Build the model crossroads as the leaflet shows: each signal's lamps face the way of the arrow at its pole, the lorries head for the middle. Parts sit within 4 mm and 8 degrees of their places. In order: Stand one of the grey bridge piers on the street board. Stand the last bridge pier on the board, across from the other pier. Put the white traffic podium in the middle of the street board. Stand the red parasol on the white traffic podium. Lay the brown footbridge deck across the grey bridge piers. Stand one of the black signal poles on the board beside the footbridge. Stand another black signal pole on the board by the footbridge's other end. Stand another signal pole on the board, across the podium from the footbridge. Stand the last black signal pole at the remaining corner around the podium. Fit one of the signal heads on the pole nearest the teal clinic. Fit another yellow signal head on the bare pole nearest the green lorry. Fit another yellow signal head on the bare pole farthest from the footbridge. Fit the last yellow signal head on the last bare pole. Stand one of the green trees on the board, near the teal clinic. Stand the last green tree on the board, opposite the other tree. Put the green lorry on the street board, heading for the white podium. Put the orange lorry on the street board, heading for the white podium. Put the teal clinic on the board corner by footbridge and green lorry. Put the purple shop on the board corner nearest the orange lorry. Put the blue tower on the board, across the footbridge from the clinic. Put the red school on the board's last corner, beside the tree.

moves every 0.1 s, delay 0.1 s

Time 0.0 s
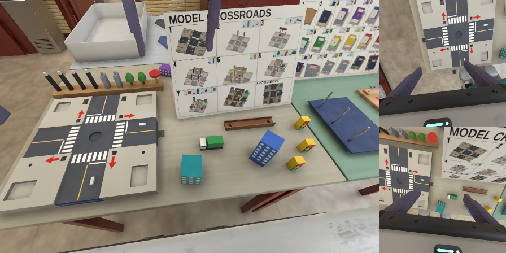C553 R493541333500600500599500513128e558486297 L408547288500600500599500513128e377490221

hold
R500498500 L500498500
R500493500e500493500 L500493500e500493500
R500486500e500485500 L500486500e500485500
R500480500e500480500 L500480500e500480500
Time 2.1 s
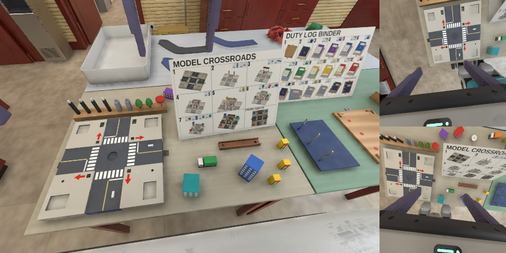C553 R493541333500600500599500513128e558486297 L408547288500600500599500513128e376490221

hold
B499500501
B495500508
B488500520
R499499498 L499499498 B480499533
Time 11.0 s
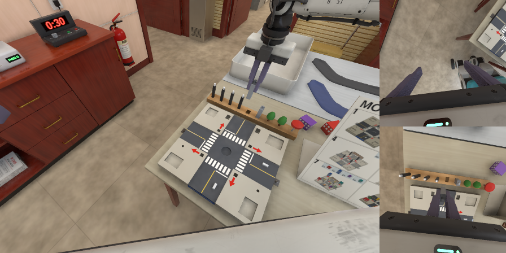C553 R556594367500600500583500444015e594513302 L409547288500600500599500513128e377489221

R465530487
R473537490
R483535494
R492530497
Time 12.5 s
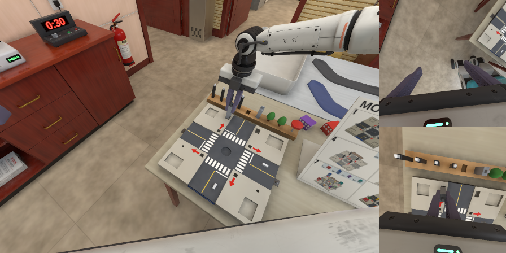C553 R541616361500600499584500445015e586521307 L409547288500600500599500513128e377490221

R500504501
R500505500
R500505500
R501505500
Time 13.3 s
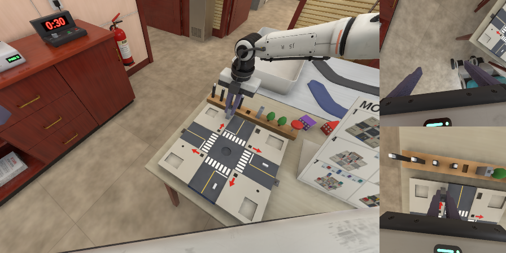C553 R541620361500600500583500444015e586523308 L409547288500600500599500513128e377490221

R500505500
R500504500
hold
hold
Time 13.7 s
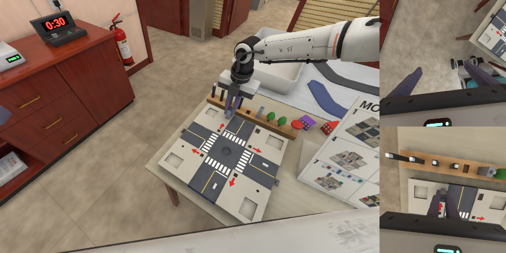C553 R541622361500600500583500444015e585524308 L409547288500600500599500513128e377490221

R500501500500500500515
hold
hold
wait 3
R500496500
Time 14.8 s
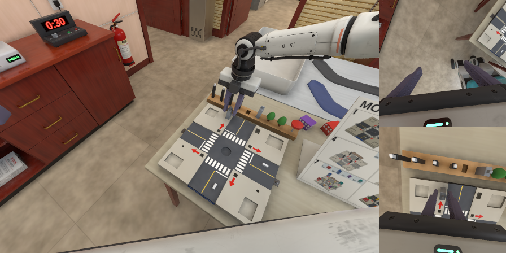C553 R541618361500600500583500444030e586521307 L409547288500600500599500513128e376489221

R532479502e522490489
R547488503e528497487
R552495504e530505486
R549499503e528511487
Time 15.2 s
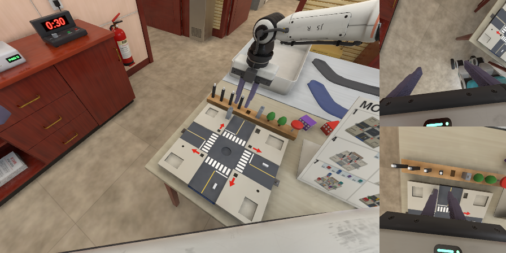C553 R554608362500600501583500444030e594516303 L409547288500600500599500513128e377490221

R542502503
R531506502
R519508501
R510507501
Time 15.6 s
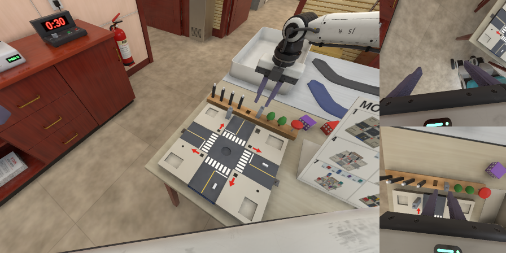C553 R572609363500600500583501445030e604520298 L408547288500600500599500513128e376490221

hold
R500501500
hold
hold
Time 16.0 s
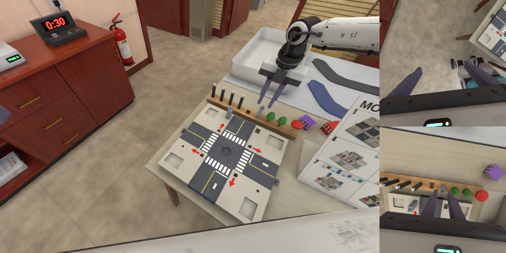C553 R575611363500600500583500444030e605521298 L409547288500600500599500513128e376490221

R500508501
R501516501
R501523501
R500526500
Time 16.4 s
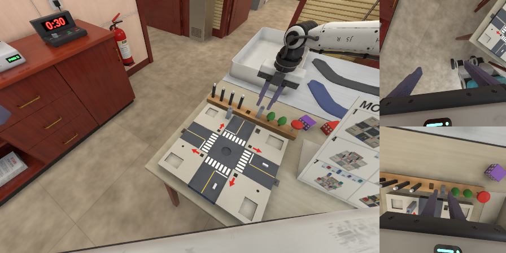C553 R575614363500600500583500444030e604523298 L409547288500600500599500513128e377490221

R500521500
R500513500500500500470
R500507500
R500503500
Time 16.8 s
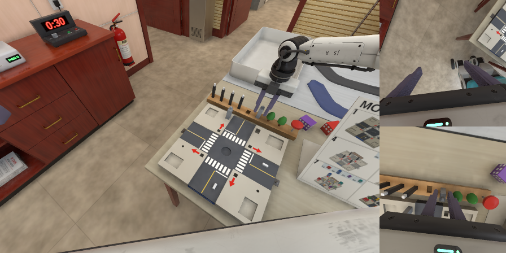C553 R575623363500600500583500444030e603528300 L409547288500600500599500513128e377489221

hold
hold
hold
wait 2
R500494500
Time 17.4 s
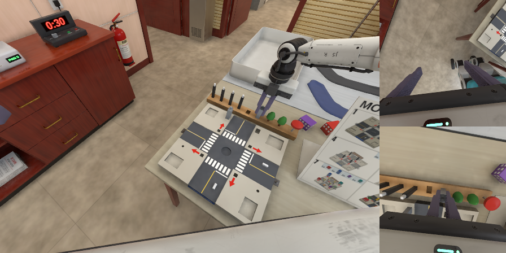C553 R575624363500600500583500444015e603528300 L409547288500600500599500513128e377489221

R500487500
R500478500
R500470499
R498462495e505479493
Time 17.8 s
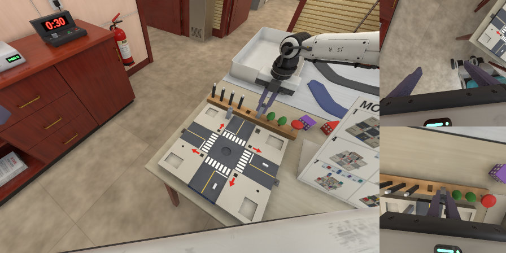C553 R575619363500600500583500444015e604525299 L409547288500600500599500513128e377489221

R496460489
R493472477
R490490466
R489509463
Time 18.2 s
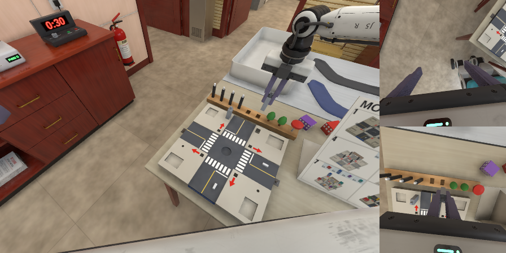C553 R573603358500600501583500445015e609517294 L409547288500600500599500513128e377489221

R490521467499500501500
R493526476e509514495
R496525486e505516499
R498519494
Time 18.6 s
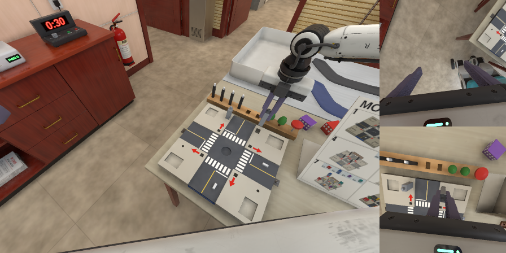C553 R569610344500600500583500444015e615519289 L409547288500600500599500513128e377489221

R500511499
R500505500
hold
R500500500
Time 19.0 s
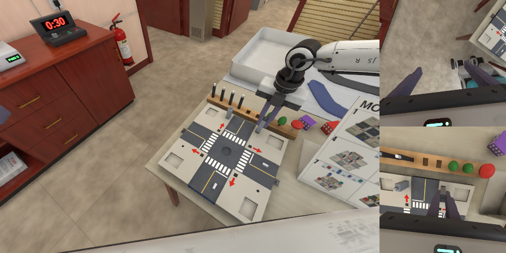C553 R568616342500600500583500445015e615523289 L409547288500600500599500513128e377489221

hold
hold
R501500501
R501500501500500499500
R501501501
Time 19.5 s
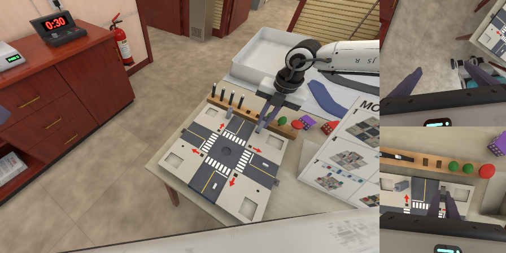C553 R569616343500600500583500444015e615523289 L409547288500600500599500513128e377489221

R500503500
R500504500
R500505500
R500505500
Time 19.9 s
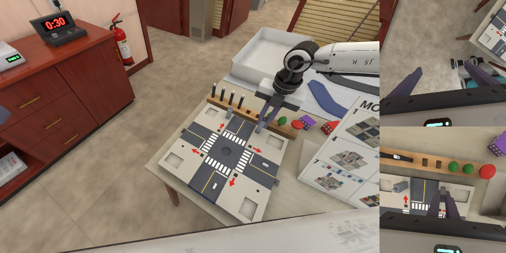C553 R569617343500600500583500444015e615523290 L409547288500600500599500513128e377489221

R500505500
R500505500
R500505500
R500505500
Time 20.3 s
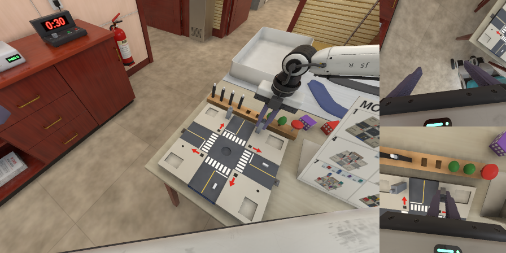C553 R569620343500600500583500445015e614524290 L409547288500600500599500513128e377489221

R500505500
R500505500
R500505500
hold
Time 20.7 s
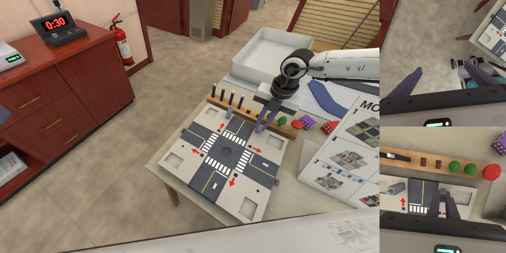C553 R569622343500600500583500445015e614525291 L409547288500600500599500513128e377489221

hold
hold
R500501500500500500515
hold
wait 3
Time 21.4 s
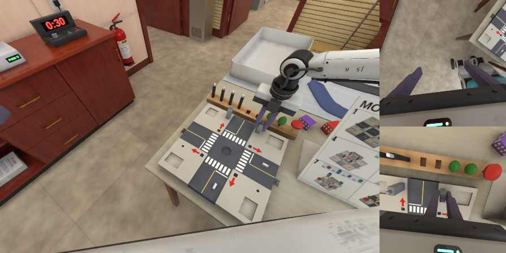C553 R569623343500600500583500445030e614525291 L409547288500600500599500513128e377489221

hold
R500496500
R500490500
R500481500
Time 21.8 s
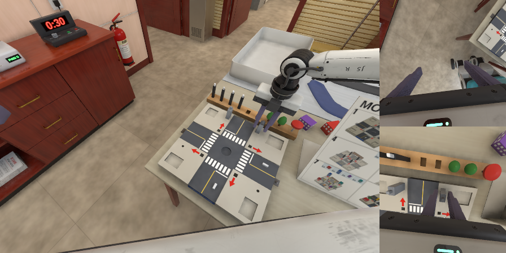C553 R569621343501600500583500445030e614525291 L409547288500600500599500513128e377489221

R500472500
R507468504500503500500
R519470512501508500500e505488492
R530479519501512499500
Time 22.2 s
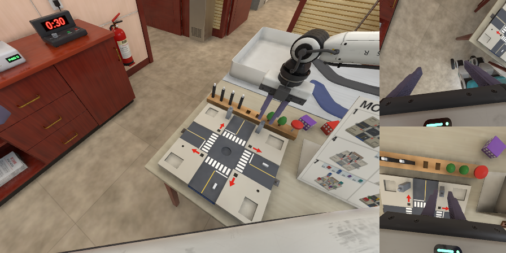C553 R571609344500600501581500442030e616521288 L409547288500600500599500513128e377489221

R538492524501515498500
R542501526501517498526
R543505525502518498500
R545506522502519498500
